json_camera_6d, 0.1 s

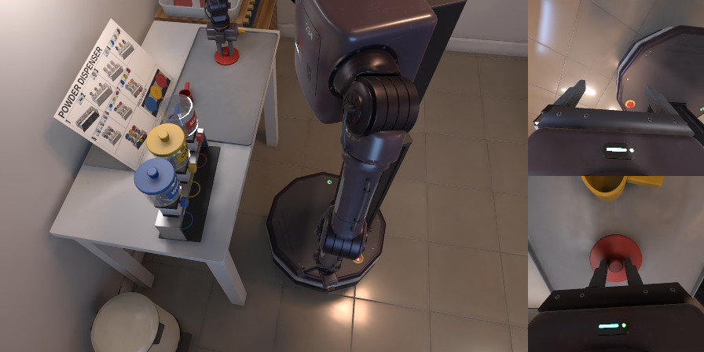R -149 -488 1478, 6 50 86, 99 9 -12, 32. L 210 352 1326, 6 50 87, -23 -84 50, 110. Base. Camera 1807, -6 -50 -87
{"right": {"position": [-0.149, -0.488, 1.478], "rotation": [0.136, -0.861, 0.489, 0.989, 0.090, -0.117], "gripper": 0.032}, "left": {"position": [0.210, 0.352, 1.326], "rotation": [-0.972, 0.226, -0.064, -0.228, -0.837, 0.497], "gripper": 0.110}, "base": [0.000, 0.000, 0.000]}

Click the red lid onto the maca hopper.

{"right": {"position": [-0.149, -0.488, 1.477], "rotation": [0.136, -0.863, 0.486, 0.989, 0.091, -0.114], "gripper": 0.000}, "left": {"position": [0.210, 0.353, 1.326], "rotation": [-0.972, 0.226, -0.065, -0.228, -0.838, 0.496], "gripper": 0.110}, "base": [0.000, 0.000, 0.001]}
